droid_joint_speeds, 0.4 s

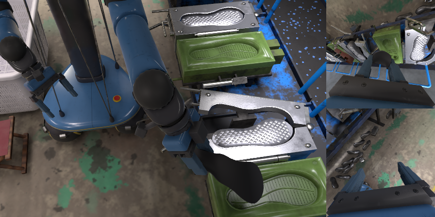R joints -23 -3 113 15 -74 159, 482 12 843, 44 45 -78, 70 -71 -1, 94. L joints 7 68 32 -24 -75 56, 823 394 1036, 35 44 -82, -86 49 -11, 45. Torso joints 642. Camera 1068 266 1661, -53 8 -84, 15 99 0

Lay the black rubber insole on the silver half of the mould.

[0.00, 0.00, 0.00, 0.00, 0.00, 0.00, 0.00, 0.08, -0.08, 0.19, 0.06, -0.11, -0.05, 0.53, 0.000]
